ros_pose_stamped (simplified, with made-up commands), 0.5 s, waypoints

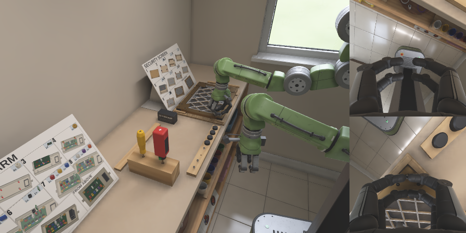R 494 -293 40, 0 0 -100, 83 55 0, 3, tips 18 -11 131, 18 8 131, -18 6 130, -18 -6 130. L 374 84 73, 0 0 -100, 16 -99 0, 16, tips 18 16 131, 18 -16 131, -18 -16 131, -18 16 131. Base. Camera 467 685 676, 22 -80 -56, -97 -24 -3
right_pose: {position: {x: 0.4941, y: -0.2935, z: 0.0401}, orientation: {x: -0.473, y: -0.881, z: -0.001, w: 0.001}}
right_gripper: {position: 0.0029}
right_thumb: {thumb_x: 0.0184, thumb_y: -0.0107, thumb_z: 0.1308}
right_index: {index_x: 0.0184, index_y: 0.0082, index_z: 0.1307}
right_middle: {middle_x: -0.0184, middle_y: 0.0063, middle_z: 0.1296}
right_ring: {ring_x: -0.0184, ring_y: -0.0060, ring_z: 0.1297}
left_pose: {position: {x: 0.3736, y: 0.0842, z: 0.0726}, orientation: {x: -0.997, y: -0.080, z: 0.001, w: 0.001}}
left_gripper: {position: 0.0159}
left_thumb: {thumb_x: 0.0184, thumb_y: 0.0159, thumb_z: 0.1306}
left_index: {index_x: 0.0184, index_y: -0.0160, index_z: 0.1305}
left_middle: {middle_x: -0.0184, middle_y: -0.0160, middle_z: 0.1307}
left_ring: {ring_x: -0.0184, ring_y: 0.0160, ring_z: 0.1307}
base: {forward: 0.0000, left: 0.0000, turn_left: 0.000}

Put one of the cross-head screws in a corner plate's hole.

right_pose: {position: {x: 0.4943, y: -0.2930, z: 0.0369}, orientation: {x: -0.473, y: -0.881, z: -0.001, w: 0.001}}
right_gripper: {position: 0.0000}
right_thumb: {thumb_x: 0.0184, thumb_y: -0.0081, thumb_z: 0.1292}
right_index: {index_x: 0.0184, index_y: 0.0051, index_z: 0.1290}
right_middle: {middle_x: -0.0184, middle_y: 0.0043, middle_z: 0.1281}
right_ring: {ring_x: -0.0184, ring_y: -0.0040, ring_z: 0.1282}
left_pose: {position: {x: 0.3736, y: 0.0841, z: 0.0726}, orientation: {x: -0.997, y: -0.080, z: 0.001, w: 0.001}}
left_gripper: {position: 0.0165}
left_thumb: {thumb_x: 0.0184, thumb_y: 0.0158, thumb_z: 0.1306}
left_index: {index_x: 0.0184, index_y: -0.0160, index_z: 0.1298}
left_middle: {middle_x: -0.0184, middle_y: -0.0166, middle_z: 0.1304}
left_ring: {ring_x: -0.0184, ring_y: 0.0165, ring_z: 0.1304}
base: {forward: 0.0001, left: -0.0001, turn_left: 0.000}
